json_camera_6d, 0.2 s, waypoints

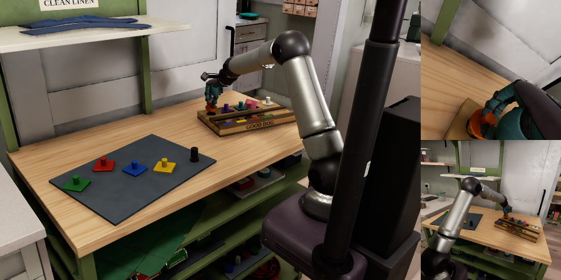R 6 -155 1496, -9 82 57, -42 -55 72, 10, tips 15 33 124, 24 59 126, 6 58 124, -10 42 60, -21 40 54. Base. Camera 625, 2 -89 -45
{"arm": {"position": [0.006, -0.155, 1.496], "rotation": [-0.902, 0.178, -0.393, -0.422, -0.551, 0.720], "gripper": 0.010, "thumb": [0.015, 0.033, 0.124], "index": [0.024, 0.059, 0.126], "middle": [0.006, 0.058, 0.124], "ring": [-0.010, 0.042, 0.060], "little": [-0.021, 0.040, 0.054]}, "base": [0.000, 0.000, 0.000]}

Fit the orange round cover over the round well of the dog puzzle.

{"arm": {"position": [0.008, -0.148, 1.504], "rotation": [-0.904, 0.174, -0.391, -0.418, -0.555, 0.720], "gripper": 0.000, "thumb": [0.016, 0.038, 0.123], "index": [0.024, 0.055, 0.125], "middle": [0.006, 0.057, 0.125], "ring": [-0.010, 0.042, 0.060], "little": [-0.021, 0.040, 0.054]}, "base": [0.000, 0.000, 0.000]}
